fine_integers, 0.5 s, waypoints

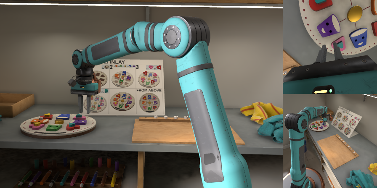R 358 699 66, 0 0 -100, -18 98 0, 23. Camera -779 -64 404, 90 39 -19, 40 -92 2
35815,69942,6616,2779,-31248,-62,2325

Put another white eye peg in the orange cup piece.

47590,52207,6562,2780,-31294,21,2325
